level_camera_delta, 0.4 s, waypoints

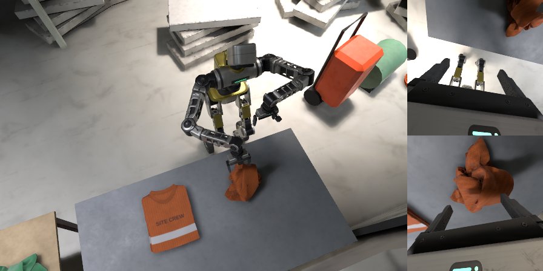R 154 1458 533, 16 95 -27, 94 -6 33, 110. L 297 1326 766, 0 100 0, -94 0 -35, 110. Base. Camera 2430, -3 89 45, 100 4 0

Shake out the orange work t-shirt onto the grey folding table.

R513490494494498505500 L500500500
